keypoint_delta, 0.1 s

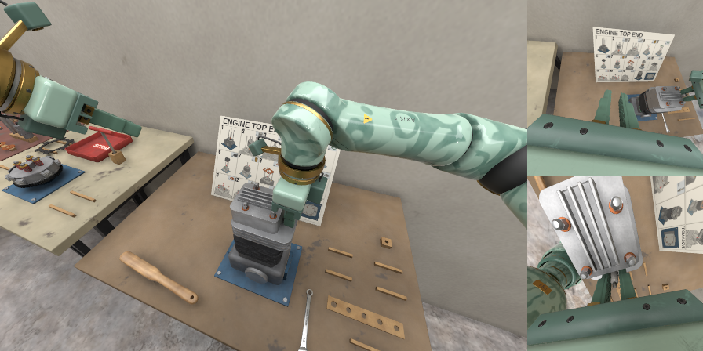R 56 323 241, 0 100 2, 41 -2 91, 15. L -235 163 312, 40 70 58, 82 0 -57, 15. Base. Head 0 41. Camera 568, 0 66 75, 100 0 0

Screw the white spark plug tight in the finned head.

R501500498501500514494500484 L500500499 B500500500
